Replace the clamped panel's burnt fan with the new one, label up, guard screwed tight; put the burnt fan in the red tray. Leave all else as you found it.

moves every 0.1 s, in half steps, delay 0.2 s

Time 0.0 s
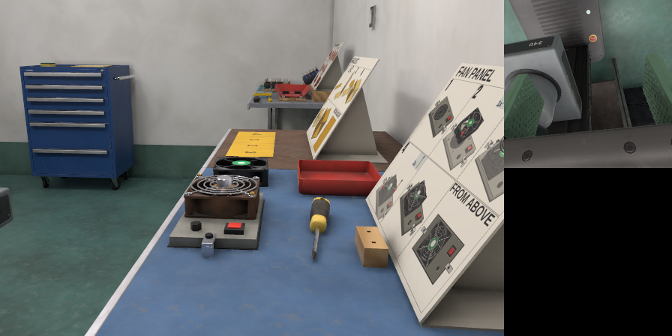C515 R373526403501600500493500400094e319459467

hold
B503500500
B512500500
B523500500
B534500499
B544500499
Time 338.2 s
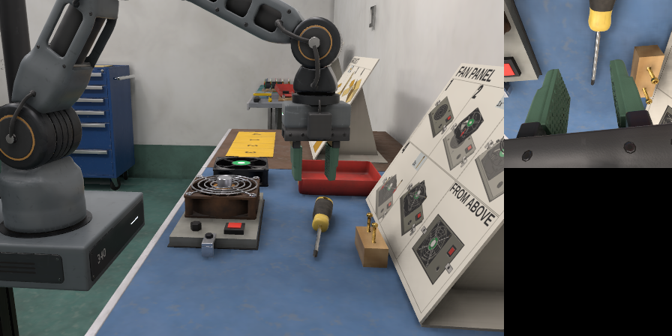C515 R523548424500600500600500503040e445469441

R432500541500506500500
R434502540501506502500
R434502540501506502500
R434504540501506502500
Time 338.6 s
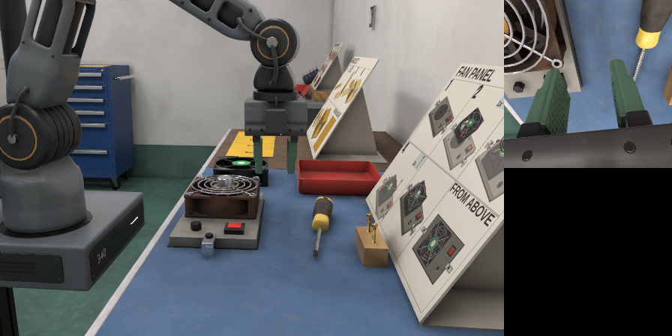C515 R508548433501600500600499498040e432462445

R436514540
R443526535500502500500
R464532523
R485530510
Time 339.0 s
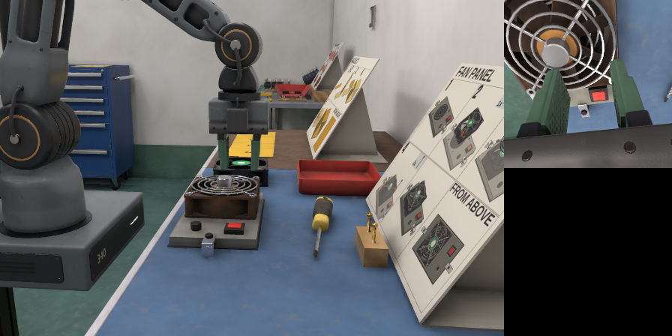C515 R494550441500600500600500495040e420459449

R496520501
hold
hold
hold
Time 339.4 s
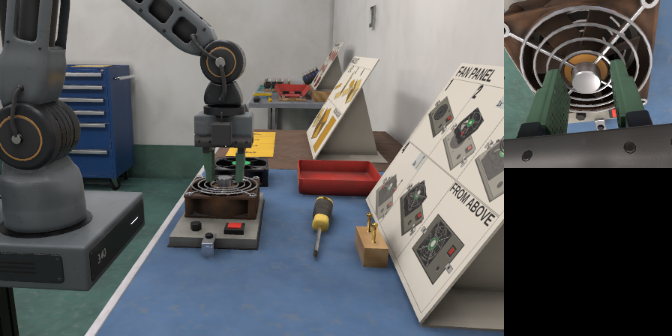C515 R489556445500600500600500494040e418459449

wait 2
R500502500
R501502502
R499504503
hold
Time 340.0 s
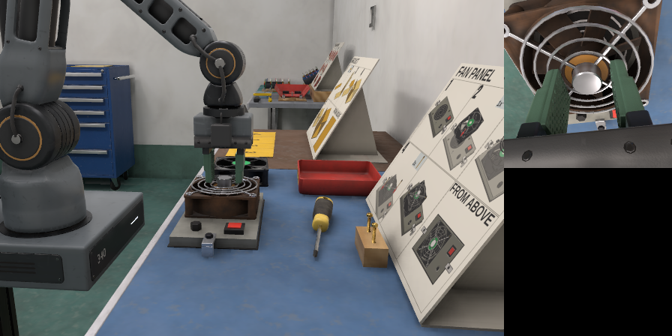C515 R489556445500600500600500494040e419459449

R499502503
hold
hold
hold
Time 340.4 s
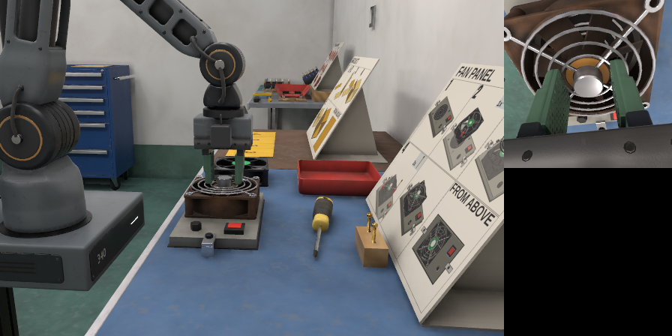C515 R489556445500600500600500494040e419459449

R500500500502500499492
hold
R500500500500500500500
R500500500500500500492
hold
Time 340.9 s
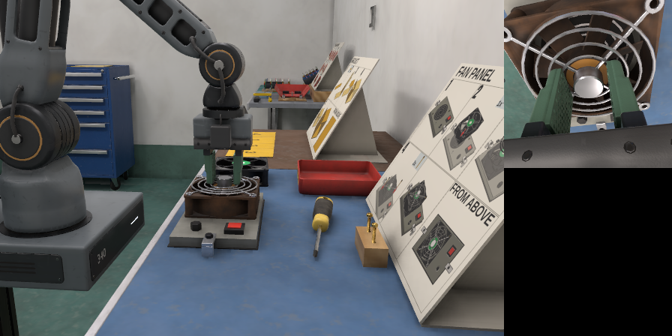C515 R489556445500600501600500494032e419459449

R500500500500500500492
hold
hold
hold
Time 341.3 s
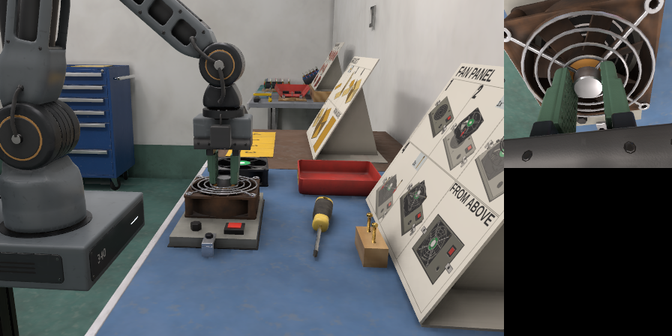C515 R489556445500600501600500494025e419459449

R500500500500500500492
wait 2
R501488497
R500474494
R500468477
R501470457
R502480444
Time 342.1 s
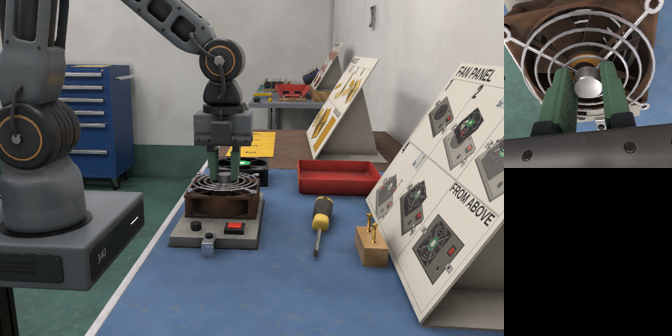C515 R489554445500600501600500494025e417459449

R502490437
R502500433
R502508433
R502512433498500501500
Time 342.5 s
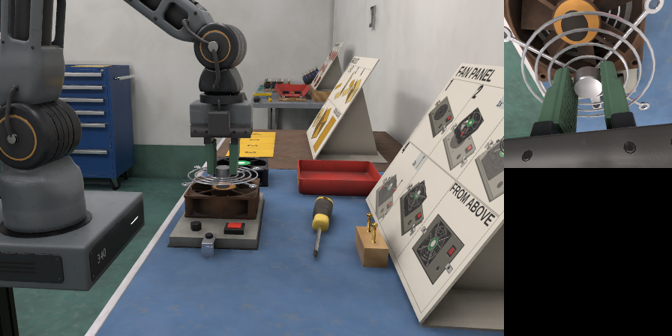C515 R489549433501600501600500494025e416458448

R503510430
R502510433
R502510433
R501508431
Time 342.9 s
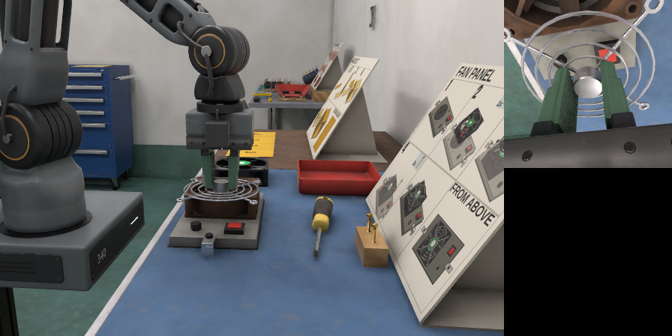C515 R490551419500600501600500494025e421459444

R501506431
R499506432
R499506432
R501506429
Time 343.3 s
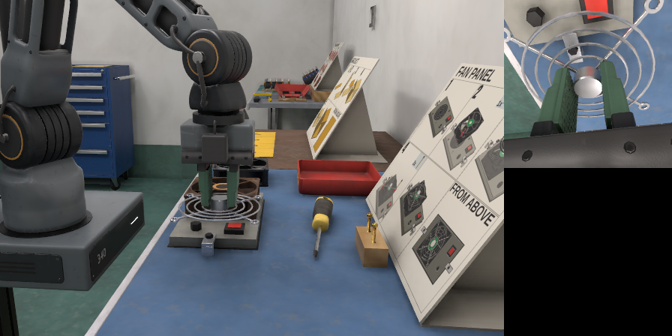C515 R490553404500600501600500494025e425461439

R503510430
R502518439
R502530450
R502544465
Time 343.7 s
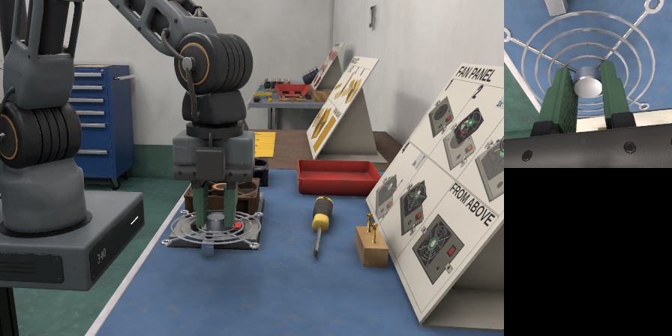C515 R490555389500600501600500494025e430464432

R500554478
R501548491
R499534498
R499518503
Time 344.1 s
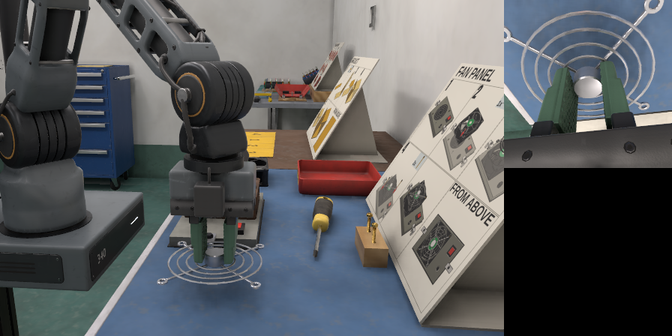C515 R490564381500600501600500494025e435467426

hold
hold
hold
R500500500
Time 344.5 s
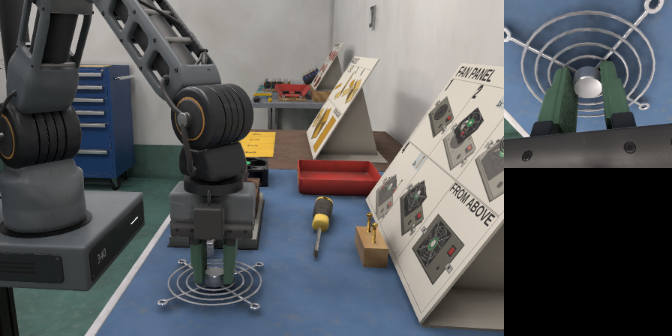C515 R490568381500600500600500494025e437469424

R497502499
hold
R497502499
R500502500
R500502500
R500502500
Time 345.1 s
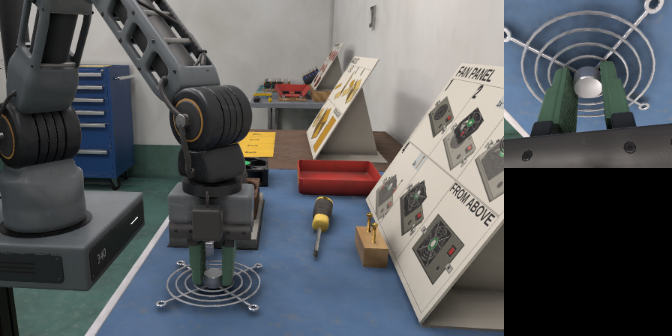C515 R490569381500600500600500494025e437469424

R500502500
R500504500
hold
R498502501
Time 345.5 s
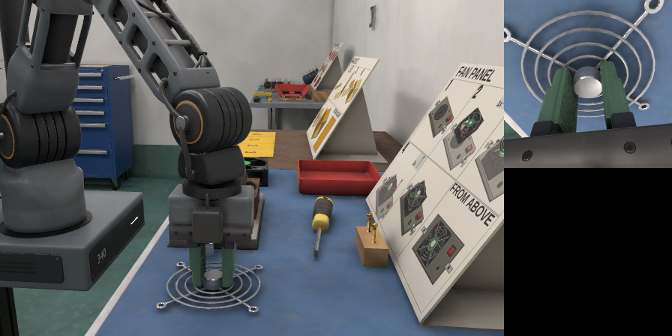C515 R490569381500600500600500494025e437469424

R498502501
hold
R500500500
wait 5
R500500500500500500515
hold
hold
hold
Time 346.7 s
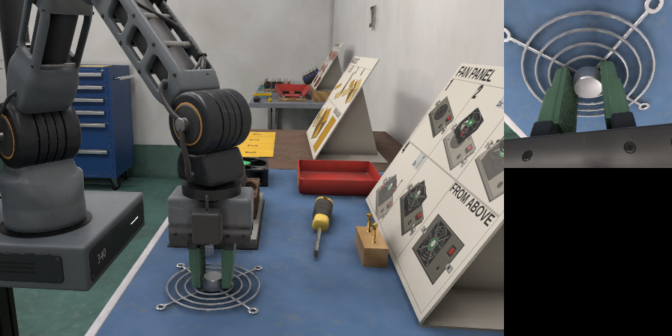C515 R490570381500600500600500494025e437469424

hold
hold
hold
hold
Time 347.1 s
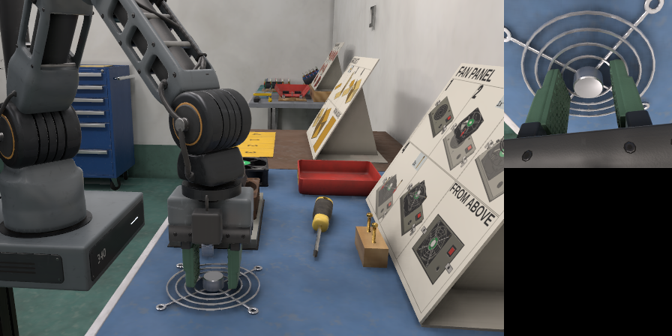C515 R490570381500600500600500494040e437469424

R500482500
R499460503500500500510
R500442517
R500436534500500500532
R499436552
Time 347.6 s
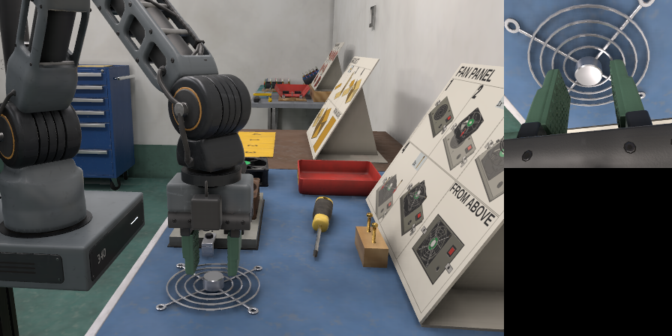C515 R490564381500600500600500494040e436468425

R497440565
R496452574
R497466576503500501500
R499478580
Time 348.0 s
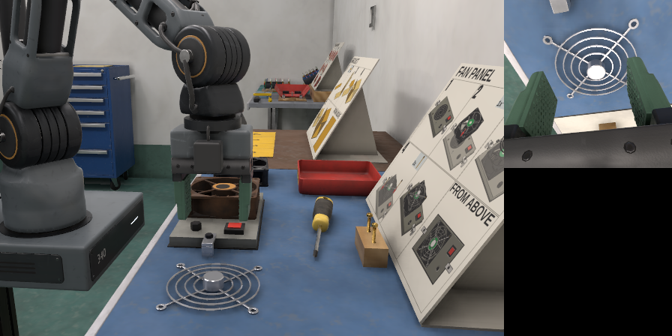C515 R489551393501600500600499494071e428462434

R501486585
R500488590
R499488592
R498490591
